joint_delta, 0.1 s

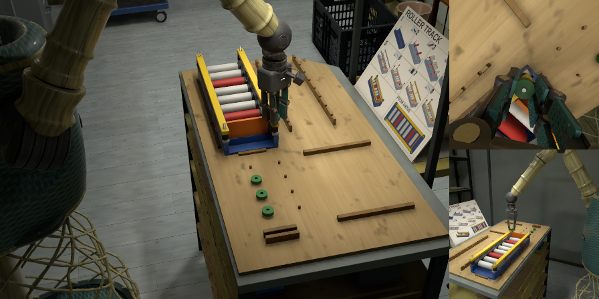R joints 149 -3 1 111 2 -38 74, 691 -193 120, 0 -1 -100, -96 -29 0, 25. Torso joints 629. Base. Camera 11 -1339 989, 33 73 -60, 89 -45 -5

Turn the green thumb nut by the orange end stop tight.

R499479487501535503562475
